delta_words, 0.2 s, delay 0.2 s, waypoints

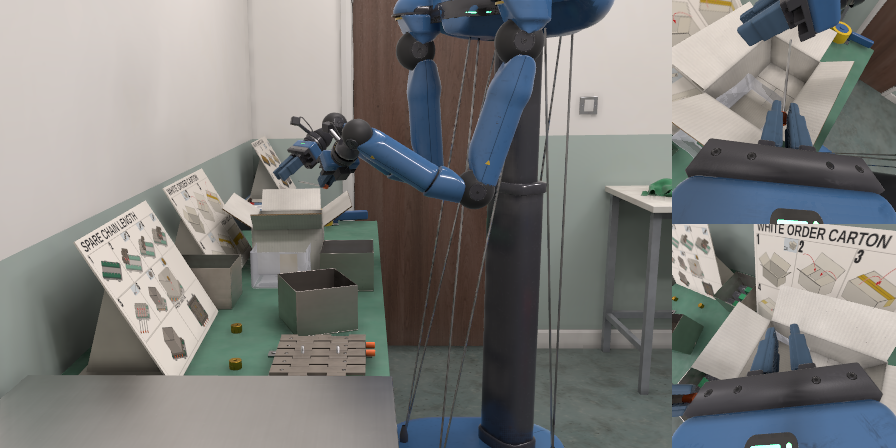R -157 245 1971, -68 57 -46, -56 -1 83, 19. L -32 254 1884, -37 60 71, 89 0 46, 11. Base. Camera 512, 0 19 98, 100 1 0

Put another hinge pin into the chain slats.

R down 1 away 1 tipaway 0 L away 1 close 11 B565560478
